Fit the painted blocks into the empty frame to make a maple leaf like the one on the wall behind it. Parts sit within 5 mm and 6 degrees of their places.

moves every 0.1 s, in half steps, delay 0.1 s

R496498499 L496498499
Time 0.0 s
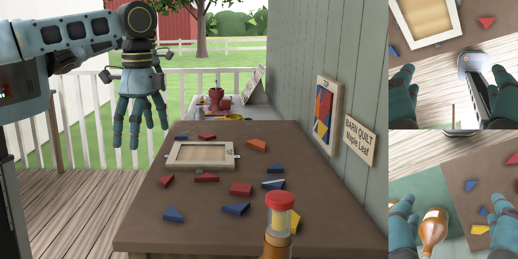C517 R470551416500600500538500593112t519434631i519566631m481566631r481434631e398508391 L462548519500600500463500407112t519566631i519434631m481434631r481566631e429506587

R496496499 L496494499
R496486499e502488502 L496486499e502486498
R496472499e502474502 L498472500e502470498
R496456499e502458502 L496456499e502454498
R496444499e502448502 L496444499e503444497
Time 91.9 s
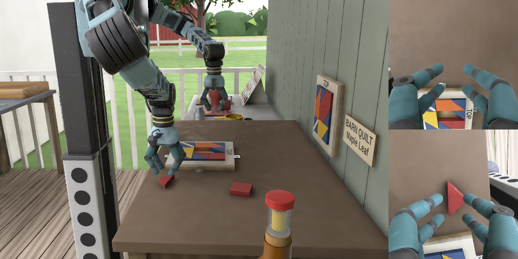C517 R476599478500600500405500531030t519477631i519523631m481523631r481477631e461507413 L519579586500600500599500488029t518523631i519477631m481477631r481523631e486496649

hold
R498500502
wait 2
R498510498
R496522498
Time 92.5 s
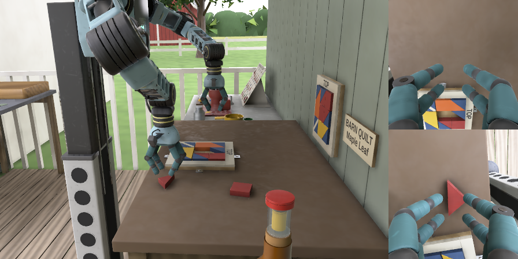C517 R476599479500600500405500531030t519477631i519523631m481523631r481477631e462507414 L519579586500600500599500488029t518523631i519477631m481477631r481523631e486496649

R496528498
R496528500
R498522500
R498516500
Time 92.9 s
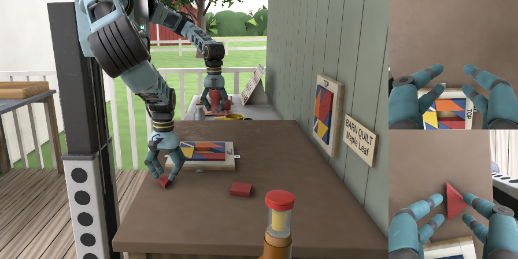C517 R475603478500600500405500531030t519477631i519523631m481523631r481477631e462509415 L519579586500600500599500488029t518523631i519477631m481477631r481523631e486496649

R498510500
hold
hold
hold
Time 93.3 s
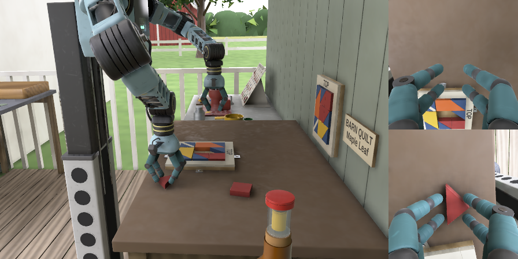C517 R475605479500600500405500531030t519477631i519523631m481523631r481477631e462510415 L519579586500600500599500488029t518523631i519477631m481477631r481523631e486496649

Rt500504500i500495500m500495500r500504500
hold
Rt500504500r500504500
Rt500504500i500495500m500495500r500504500
Rt500504500i500495500m500495500r500504500
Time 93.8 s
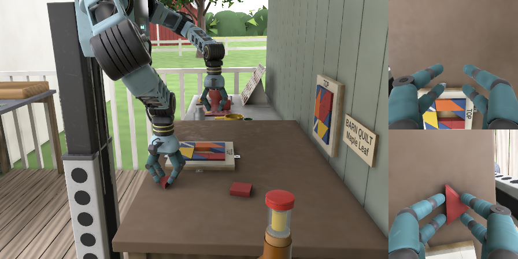C517 R475605479500600500405500531022t519481631i519519631m481519631r481480631e462510415 L519579586500600500599500488029t518523631i519477631m481477631r481523631e486496649

Rt500504500r500504500
Rt500501500i500499500m500499500r500501500
Rt500504499i500494498m500494498r500506498
Rt500505498i500492497m500492497r500508497
Rt500506498i500491497m500491497r500509497
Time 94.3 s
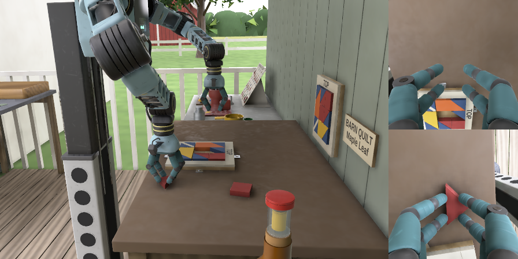C517 R475605479500600500405500531015t519484631i519515631m481515631r481484631e462510415 L519579586500600500599500488029t518523631i519477631m481477631r481523631e486496649

Rm500493498r500507498
hold
Rt500503499i500493498m500494498r500505499
Rt500503499i500492497m500493497r500506498
Rt500504499i500491497m500491497r500507498
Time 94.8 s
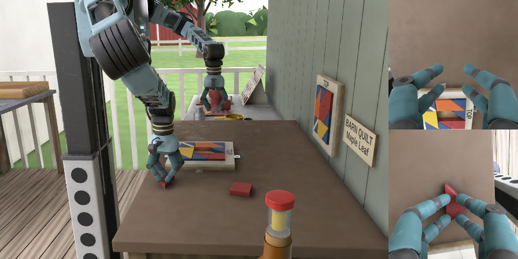C517 R475605479500600500405500531007t519488629i519511630m481511630r481488629e462510415 L519579586500600500599500488029t518523631i519477631m481477631r481523631e486496649

R500500498i500490496m500490496r500509497
R500496498t500505498i500489495m500489495r500510496
R500478498t500506497i500488494m500488494r500511495
R500460502
R507448513500494500500
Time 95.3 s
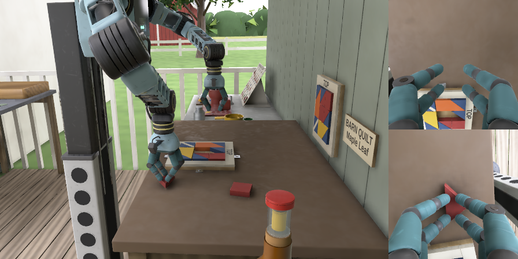C517 R476603478500600500405500531007t519488629i519511630m481510630r481488630e462509415 L519579586500600500599500488029t518523631i519477631m481477631r481523631e486497649

R520450528500484500500e527490506
R538460551500470500500e556506525
R556474571500458500500
R572486590500446500500
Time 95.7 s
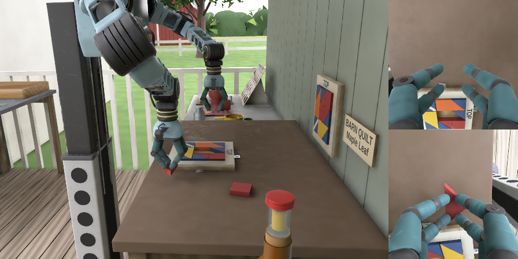C517 R480595484500600500402500521007t519488629i519511630m481510630r481488630e465507415 L519579586500600500599500488029t518523631i519477631m481477631r481523631e486496649

R581494601500438500500
R588498609500434500500
R588498611500434500500
R588498611502434500500e589504607
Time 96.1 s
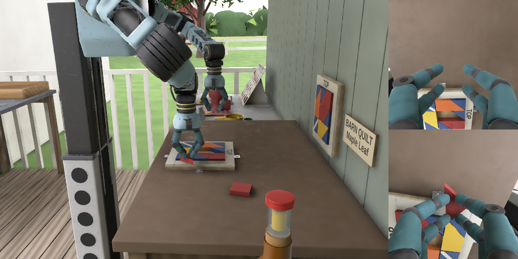C517 R493595500499600499401499486007t519488629i519511630m481510630r481488630e481512428 L519579586500600500599500488029t518523631i519477631m481477631r481523631e486497649

R586496609502434500500
R579498602502438498500
R572500588502446498500
R554506568502458498500
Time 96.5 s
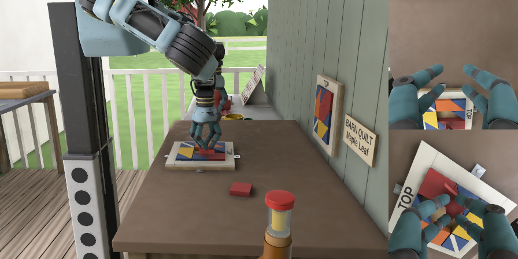C517 R508595518499600499413499451007t519487629i519511630m481510630r481488630e495513446 L519579586500600500599500488029t518523631i519477631m481477631r481523631e486496649

R538512549502470498500
R520512526
R509508509502492498500
R502502500
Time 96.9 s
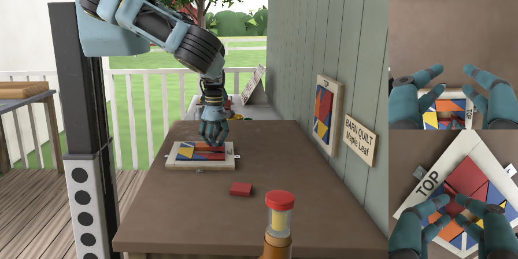C517 R515596527500600499422499437007t519487629i519511630m481510630r481488630e500513457 L519579587500600500599500488029t518523631i519477631m481477631r481523631e486496649

hold
hold
hold
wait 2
R496498496
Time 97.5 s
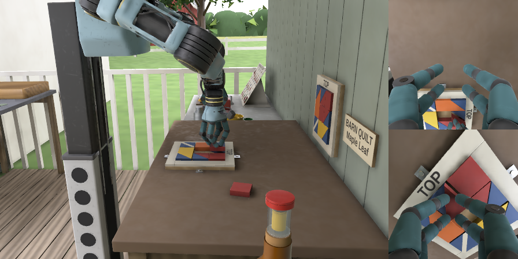C517 R515596527500600500423500436007t519488629i519511630m481510630r481488630e500514457 L519579586500600500599500488029t518523631i519477631m481477631r481523631e486496649

hold
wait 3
R498500498
R498502498500502500500
R496506498
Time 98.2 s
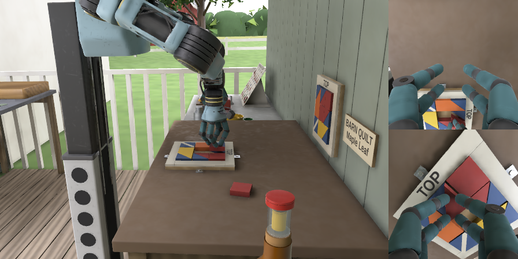C517 R515596527500600500423500436007t519488629i519511630m481510630r481488630e500513457 L519579586500600500599500488029t518523631i519477631m481477631r481523631e486496649

R496510498
R498512498
R498512498
R498512498
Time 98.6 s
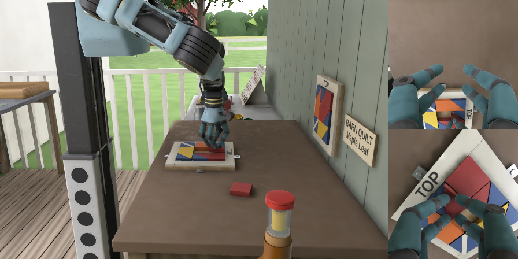C517 R514598527500600500422500437007t519488629i519511630m481510630r481488630e499514457 L519579586500600500599500488029t518523631i519477631m481477631r481523631e486496649

R498514498
R498512496
R502510496
R502506496
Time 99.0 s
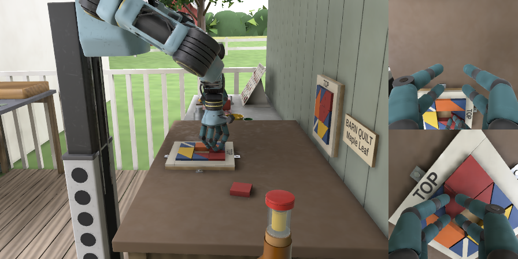C517 R514600527500600500422500437007t519488629i519511630m481510630r481488630e499515458 L519579586500600500599500488029t518523631i519477631m481477631r481523631e486496649

R502504498
R500502498
hold
hold
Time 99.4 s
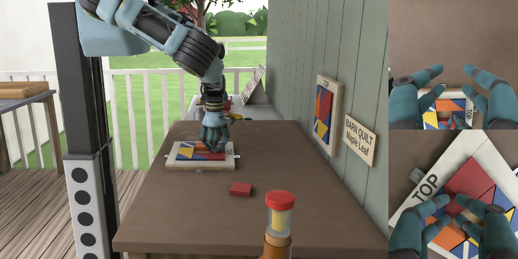C517 R515601526500600500422500437007t519488629i519511630m481510630r481488630e499516458 L519579586500600500599500488029t518523631i519477631m481477631r481523631e486496649

hold
Rt500499500i500497498m500497498r500503498
Rt500486501i500514501m500514501r500488501
Rt500477502i500525502m500525502r500477502
Rt500477502i500525502m500526502r500476502
Rt500481501i500521501r500480501
